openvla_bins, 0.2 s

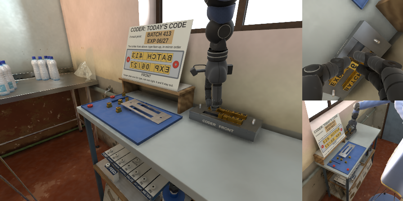R 240 13 582, 15 84 52, 18 -54 82, 7, tips 0 -15 176, 15 10 176, -15 18 178. Base. Camera 320, -2 -93 -36

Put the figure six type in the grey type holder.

130 136 132 129 138 130 0 128 128 128 128 128 128 128 128 128 128 128 128
